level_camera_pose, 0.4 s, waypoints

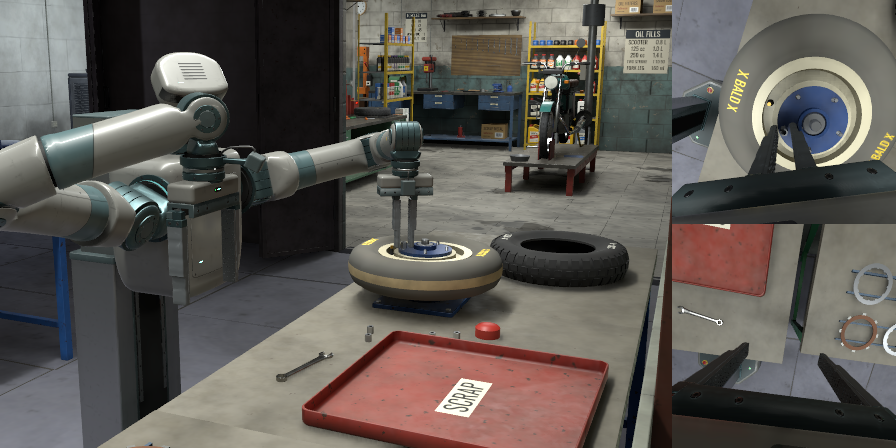R -200 343 1211, 0 100 0, -40 0 -92, 128. L 166 439 1930, 0 100 0, 99 0 13, 22. Base. Camera 1354, 0 20 98, 100 0 0
R450586553500600500460500408128 L542610732500600500599500513022 B500500500

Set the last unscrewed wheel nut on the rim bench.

L542610733500600500561500421022
